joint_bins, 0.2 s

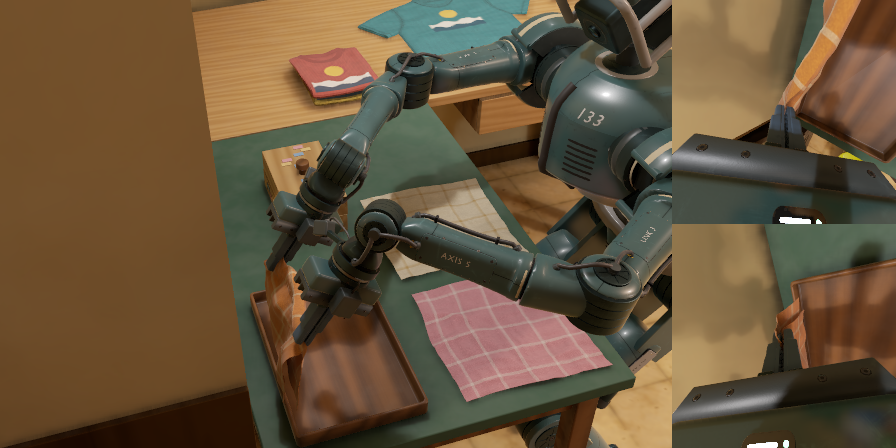R joints 97 -7 -92 47 -112 73 -33, 663 58 134, 56 0 -83, -83 -1 -56, 3. L joints 94 40 -83 76 70 -74 -52, 665 253 162, 56 1 -83, -83 0 -56, 2. Torso joints 261. Base. Camera 835 1088 1062, -20 -75 -63, -96 28 -3

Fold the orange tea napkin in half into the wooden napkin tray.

126 123 128 114 127 122 121 0 126 123 129 118 127 133 124 0 128 128 128 128
